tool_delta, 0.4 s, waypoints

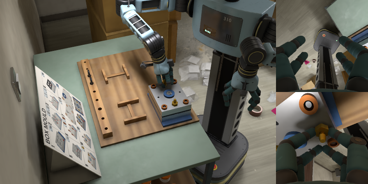R 100 926 1052, 29 96 0, 17 -5 98, 18, tips 19 -17 130, 19 17 131, -19 7 127, -19 -6 127. L 330 791 783, 0 100 1, -94 0 34, 61, tips 19 39 131, 19 -39 131, -19 -38 131, -19 38 131. Base. Camera 1037, -2 68 73, 100 4 0

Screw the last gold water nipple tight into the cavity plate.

R509486497537493624485t500509497i500483494m500498499r500503498 L500500500500500500501r500500500 B499500500
